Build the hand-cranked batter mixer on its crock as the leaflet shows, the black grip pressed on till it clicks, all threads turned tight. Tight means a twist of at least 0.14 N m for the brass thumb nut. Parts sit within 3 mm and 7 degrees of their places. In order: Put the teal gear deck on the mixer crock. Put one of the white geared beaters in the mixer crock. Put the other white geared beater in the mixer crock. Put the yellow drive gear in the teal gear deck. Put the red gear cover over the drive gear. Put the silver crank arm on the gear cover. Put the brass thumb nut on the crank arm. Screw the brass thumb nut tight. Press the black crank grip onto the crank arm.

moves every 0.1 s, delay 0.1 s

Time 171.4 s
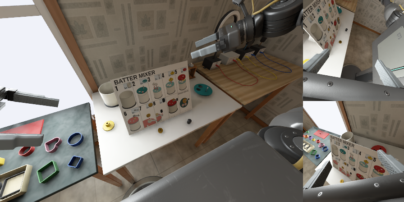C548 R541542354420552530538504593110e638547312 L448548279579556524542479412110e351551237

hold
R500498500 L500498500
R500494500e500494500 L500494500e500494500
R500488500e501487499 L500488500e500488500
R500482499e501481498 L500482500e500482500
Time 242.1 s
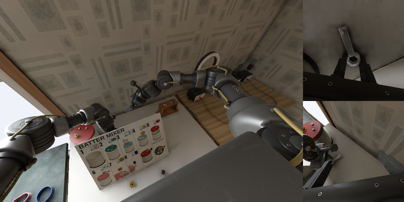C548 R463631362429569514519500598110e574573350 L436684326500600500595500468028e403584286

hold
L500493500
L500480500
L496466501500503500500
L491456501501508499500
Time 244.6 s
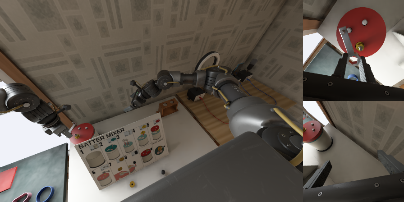C548 R463630362429569514519500598110e574573350 L388640312500600500582500443028e365545262

L517513506
L508513503
L501511500500500500500
L499510499
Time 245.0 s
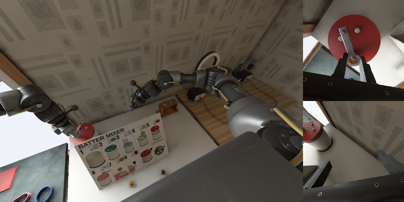C548 R462630362429569514519500598110e573573350 L394644314500600499582500443028e368548266

L500508499
L501507500
L501504500
hold
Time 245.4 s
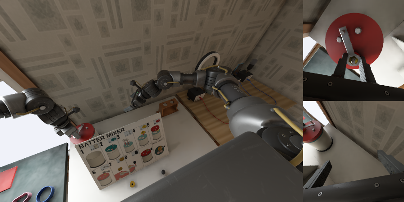C548 R463630362429569514519500598110e574573350 L394648314500600499582499443028e369551267

hold
hold
L500500500500500500522
hold
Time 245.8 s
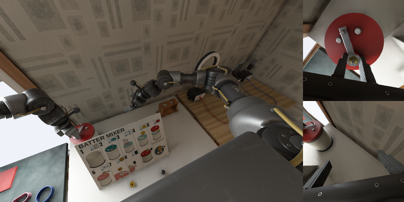C548 R463630362429569514519500598110e574573350 L394648314500600499582499443028e369551267

hold
hold
L500493500
L500480500
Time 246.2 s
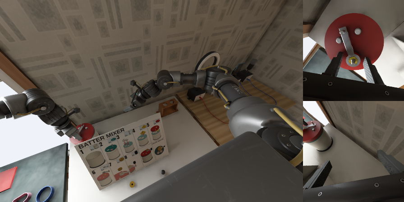C548 R463630362429569514519500598110e574573350 L394648314500600499582499443050e369551267

L502466498
L506457496e497470494
L512453492500499499500e500460494
L519452488e500460492
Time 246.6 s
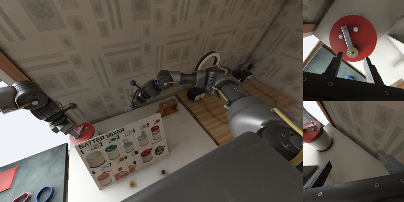C548 R463630362429569514519500598110e574573350 L395637313500600499582500443050e368543265

L524455483501499499500e503459491
L529457480501499499500e505460491
L532462477500499498500e506465492
L536468474e507475496
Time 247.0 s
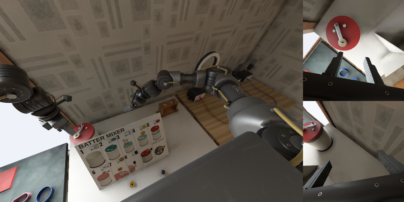C548 R463630362429569514519500598110e574573350 L405618307501600501583500445050e369526262

L540476472
L543486470
L544497469
L544507469
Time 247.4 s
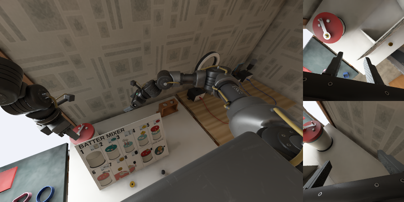C548 R463630362429569514519500598110e574573350 L421607296502600501584499445050e372518262

L543516470500501499500e523504526
L541524472e529510531
L538529474499501500500
L536534476499501500500
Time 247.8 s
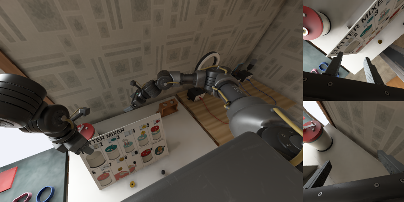C548 R463631362429569514519500598110e574573350 L438613284503600502583499444050e382519272

L535536479
L533539480500501500500
L530540481
L529542482500501500500
